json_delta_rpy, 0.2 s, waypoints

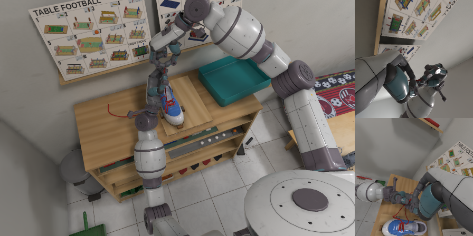R 793 80 1206, -8 3 -100, 29 96 1, 0, tips 24 49 133, 28 65 136, 9 56 78. L 787 76 1176, -24 -53 82, -96 25 -12, 0, tips 24 -47 134, 28 -67 136, 9 -54 92. Base. Camera 176 271 1826, 51 -20 -84, -37 -93 0

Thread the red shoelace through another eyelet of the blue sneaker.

{"right": {"thumb": {"thumb_x": 1.0, "thumb_y": 10.8, "thumb_z": -5.9}, "index": {"index_x": 1.8, "index_y": -10.1, "index_z": -6.0}, "middle": {"middle_x": 0.0, "middle_y": -0.7, "middle_z": 0.3}}, "left": {"thumb": {"thumb_x": 0.0, "thumb_y": -5.0, "thumb_z": -1.0}, "index": {"index_x": 1.0, "index_y": 5.0, "index_z": -2.0}, "middle": {"middle_x": 0.0, "middle_y": 0.0, "middle_z": 0.1}}, "base": {"forward": 0.0, "left": 0.2, "turn_left": 0.0}}
